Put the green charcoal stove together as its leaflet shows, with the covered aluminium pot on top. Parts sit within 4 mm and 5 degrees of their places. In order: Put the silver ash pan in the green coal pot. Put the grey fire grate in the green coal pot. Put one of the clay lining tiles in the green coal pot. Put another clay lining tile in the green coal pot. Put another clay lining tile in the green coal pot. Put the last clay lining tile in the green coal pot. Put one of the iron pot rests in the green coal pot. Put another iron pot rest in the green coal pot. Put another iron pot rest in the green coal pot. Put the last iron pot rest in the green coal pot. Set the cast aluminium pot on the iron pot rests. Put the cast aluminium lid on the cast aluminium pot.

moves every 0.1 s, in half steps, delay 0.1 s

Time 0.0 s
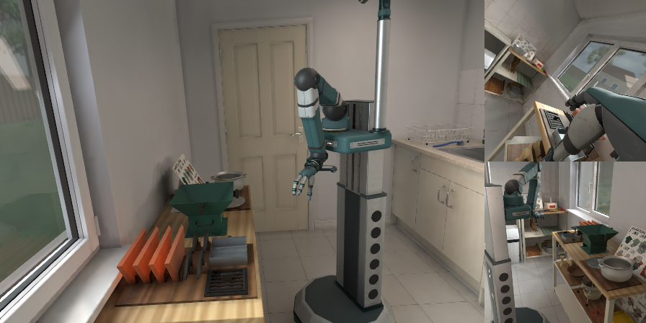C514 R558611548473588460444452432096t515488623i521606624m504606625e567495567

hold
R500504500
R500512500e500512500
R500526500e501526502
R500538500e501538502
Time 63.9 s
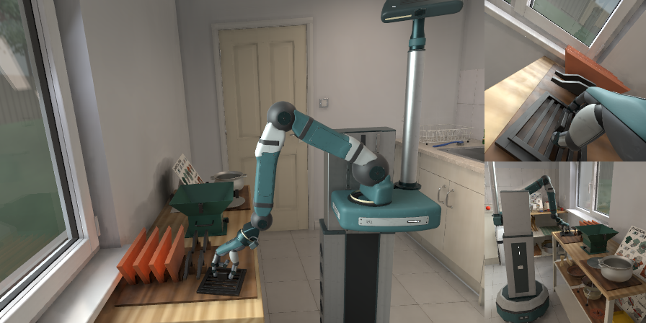C514 R476657486487598484403490521020t515526625i515580626m507543574e532523492

Rt500504500
Rt500504500
Rt500504500
Rt500502500
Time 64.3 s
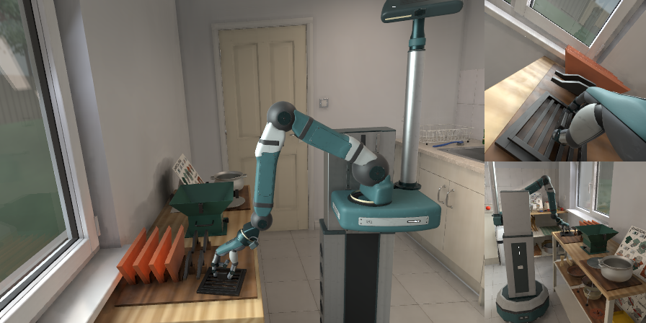C514 R476657486487598484403490521016t515531625i515580626m507543574e532523492

Rt500509497i501489499m500500499
Rt501518493i502479496m500500497
Rt502526489i503471493
Rt503525490m500500497
Rt503526490m500500497
Rm500500497
Rm500500497
R501498502
R503490501m500500497
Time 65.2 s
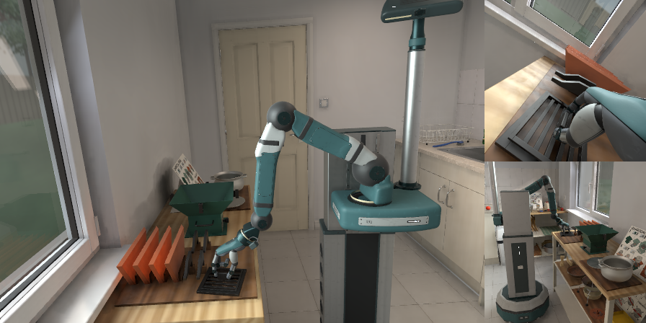C514 R476657486487598484403490521012t515533624i514578625m507543568e532523492

R507480501
R516474501m500500497
R522474501
R529472500
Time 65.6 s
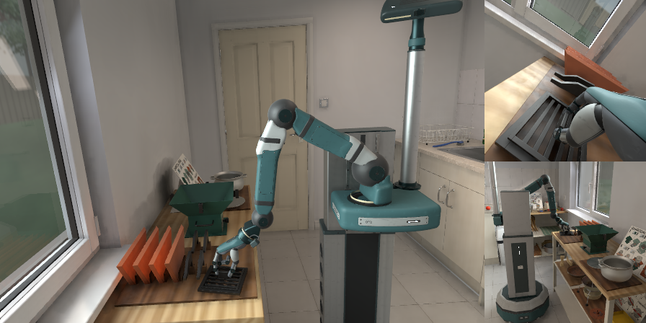C514 R477655486487598484403491521012t515533624i514577625m507543565e533521492

R531474501t503526489m500501499
R531476501
R529482500
R518486501
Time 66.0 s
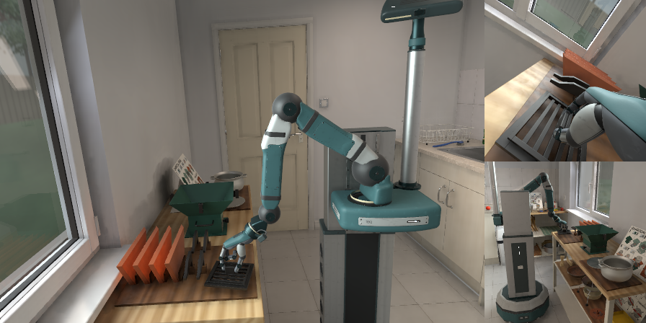C514 R484651486487598485403490521013t515533624i514577625m507544564e537516492

hold
hold
hold
hold
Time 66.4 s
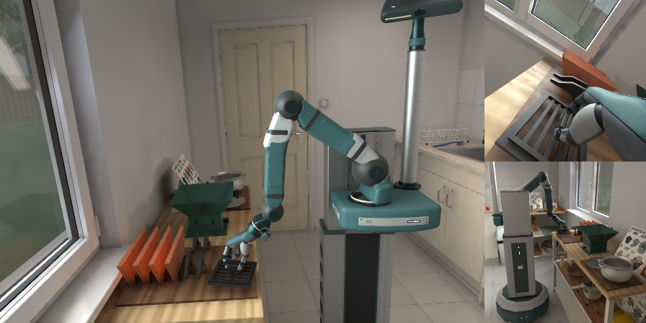C514 R486650486487598485403490521013t515533624i514577625m507544563e538515492

R500464500
R501434502
R501408502
R503398501
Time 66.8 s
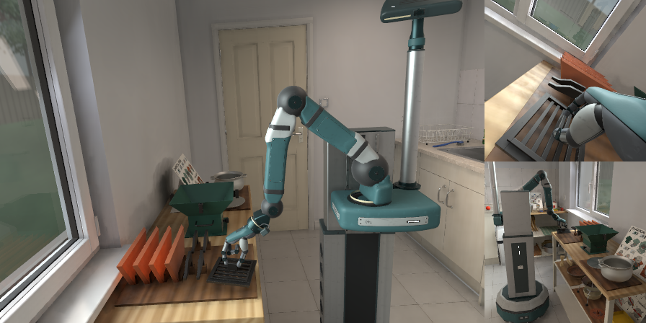C514 R486642486487598485403490521013t515533624i514577625m507544563e546506492

R500392500
R502392499
R500392500
R500394500
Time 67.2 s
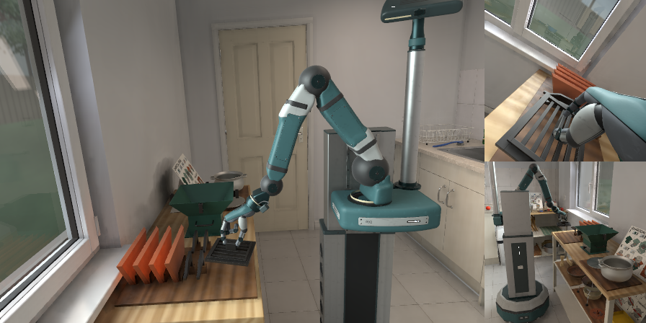C514 R486623486487598485403490521013t515533624i514577625m507544563e560496492

R500410500
R500430500
R500458500
hold
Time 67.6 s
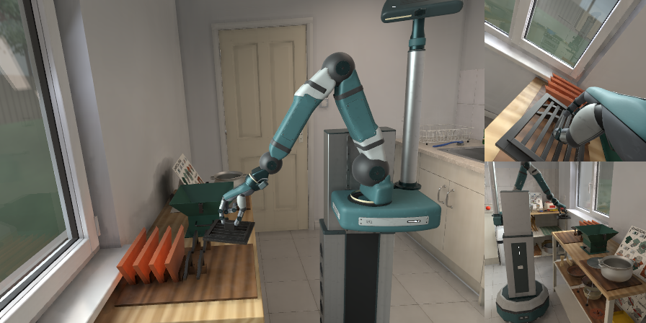C514 R486605486487598485403490521013t515533624i514577625m507544563e578488492

hold
hold
hold
B499500501
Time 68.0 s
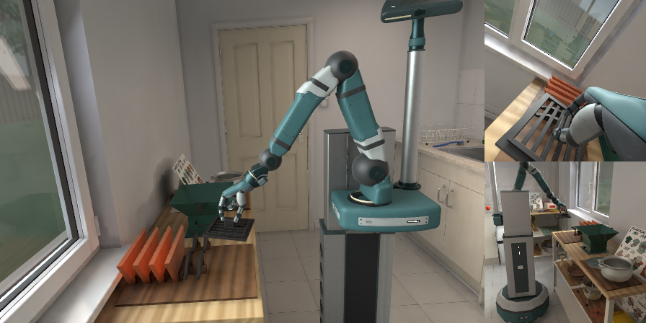C514 R486604486487598485403491521013t515533624i514577625m507544563e578488492

B492500508
B478500521
B462499535
R503492507 B450498544
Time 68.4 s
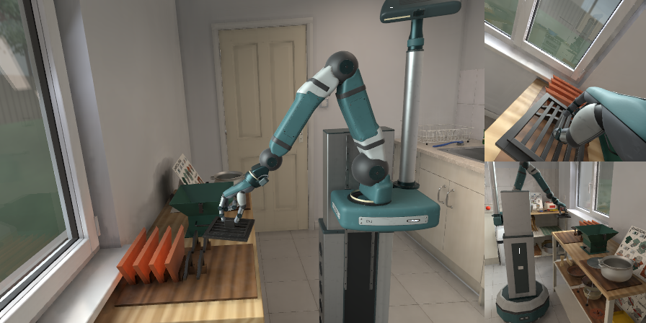C514 R487604487488598484402490517013t515533624i514577625m507544563e579488499

B443498550
R502494499 B443498551
B447498548
B457498540
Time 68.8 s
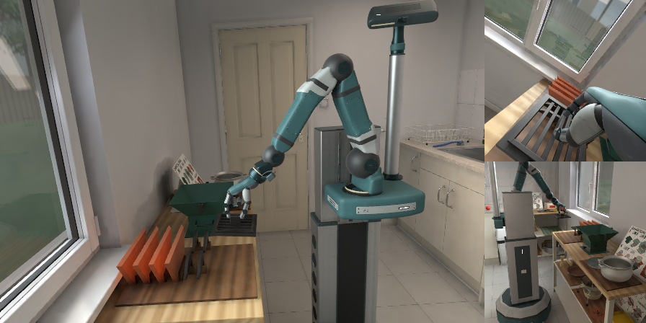C514 R491604493490598483401490504013t515533624i514577625m507544563e581488514

B471499527
B487500511
R498494496 B493500500
R499494498 B488500497
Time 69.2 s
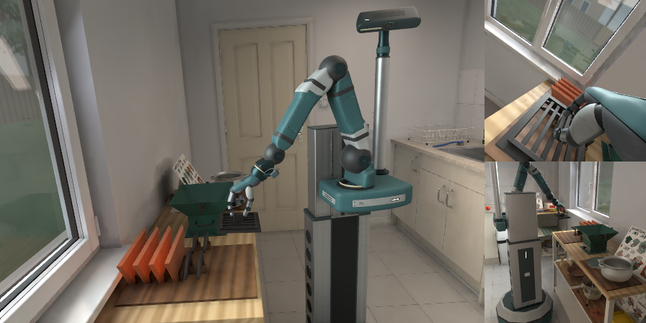C514 R493604497491598482401491496013t515533624i514577625m507544563e581488525

B477500496
B467500494
B459500492
B451500490
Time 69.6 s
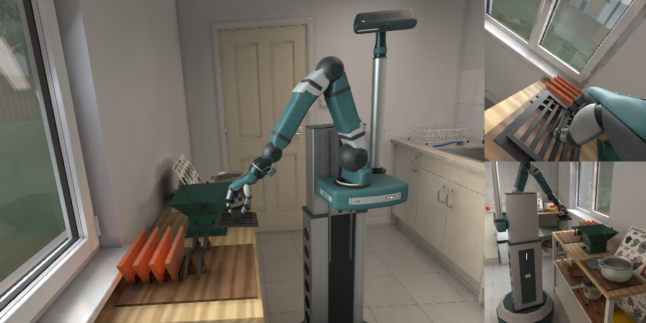C514 R491604506491598482400490497013t515533624i514577625m507544563e580488533

B444501489
B438501487
B434501488
B430501488
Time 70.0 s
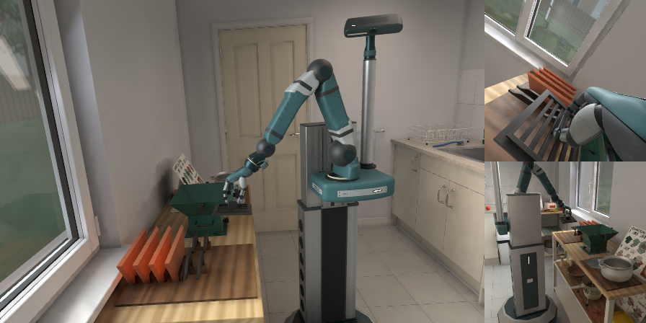C514 R487604532491598482400491500013t515533624i514577625m507544563e576488556

B428501487
B427501487
B428501487
B430501487
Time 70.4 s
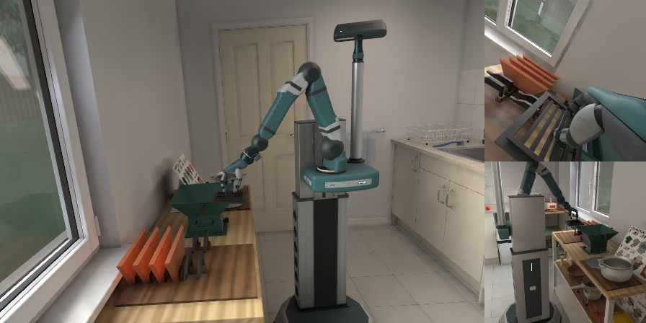C514 R482604570490598483401491505013t515533624i514577625m507544563e572488594

B434501488
B439501489
B444500490
B452500492
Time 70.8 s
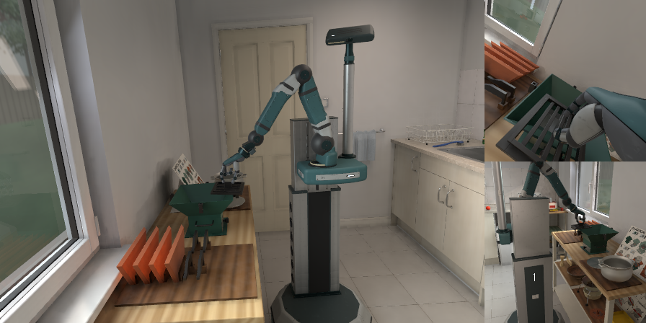C514 R479604601489598483401491508013t515533624i514577625m507544563e570488621

B460500492
B468500493
B477500495
B487500497
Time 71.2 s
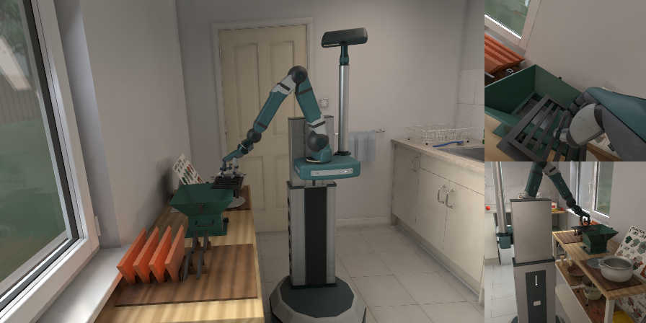C514 R478604619489598483401491510013t515533624i514577625m507544563e569488636

hold
hold
hold
hold
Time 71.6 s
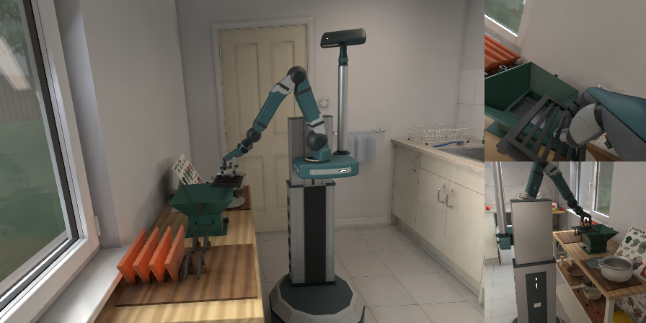C514 R478604622489598483401490511013t515533624i514577625m507544563e569488637

R479492488500498500500 B500500500
R454492473500494500500
R431492459502492499500
R421496453502490499500
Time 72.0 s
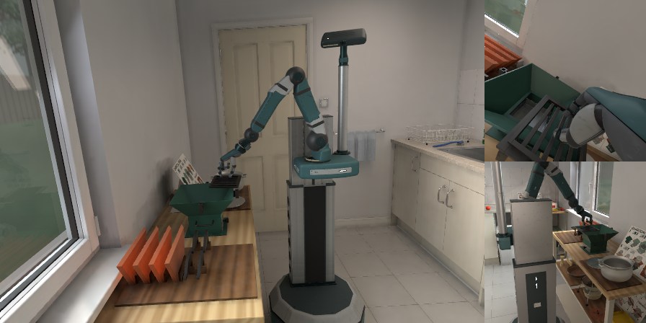C514 R473604619490598483401491509013t515533624i514577625m507544563e566489636

R419510449501490502500
R425528453501492502500
R440552461500494500500
R453568471500496500500
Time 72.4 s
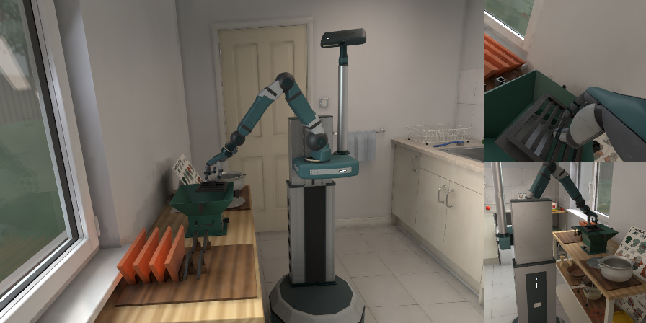C514 R457607609492598484400492502013t515533624i514577625m507544563e552496632

R468566478
R477550484499498503500
R490524492
R497504499
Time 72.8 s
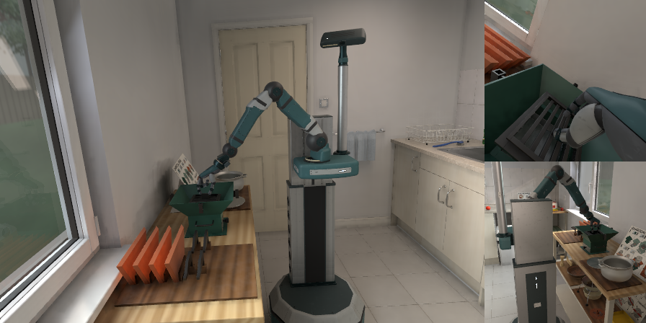C514 R449621604493598484400493499013t515533624i514577625m507544563e539506628

hold
hold
hold
hold
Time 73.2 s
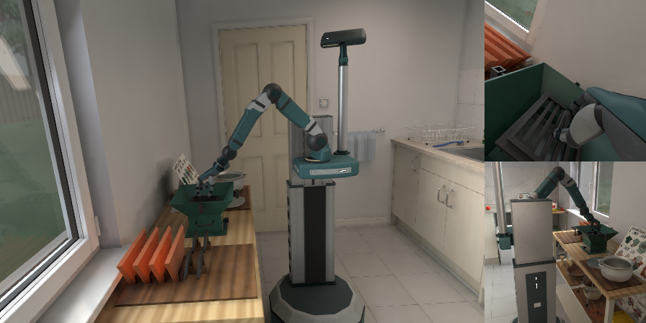C514 R448623603493598484400492499013t515533624i514577625m507544563e537507628

Rt502526489m500501499
hold
R503492501
hold
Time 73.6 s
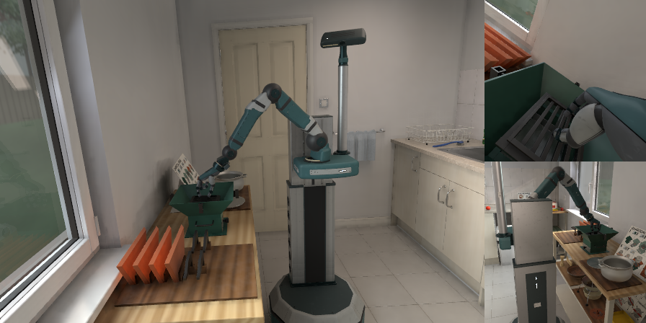C514 R448623603492598483400492499013t514533624i514577625m507545563e538507628

hold
hold
R501504502502500499500
R500514500501500497500
